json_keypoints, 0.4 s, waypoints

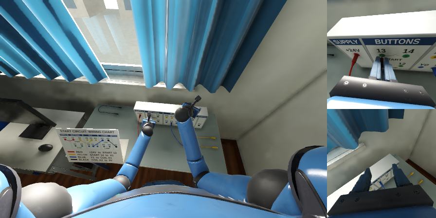R 551 -228 366, 64 -52 -57, -64 -77 -1, 60. L 626 87 147, 83 1 -56, -16 -95 -26, 11. Base. Camera 104 -4 940, 61 -3 -79, -5 -100 0
{"right": {"points": [474.9, -165.2, 434.6, 576.6, -196.9, 366.5, 525.7, -258.4, 365.8]}, "left": {"points": [525.9, 85.2, 213.8, 623.1, 72.0, 142.8, 628.0, 101.4, 150.9]}, "base": [0.0, 0.0, 0.000]}

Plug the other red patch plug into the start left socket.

{"right": {"points": [475.2, -165.3, 434.4, 577.0, -197.0, 366.2, 526.0, -258.5, 365.6]}, "left": {"points": [540.7, 82.4, 213.4, 638.7, 74.3, 144.0, 642.0, 93.3, 149.2]}}
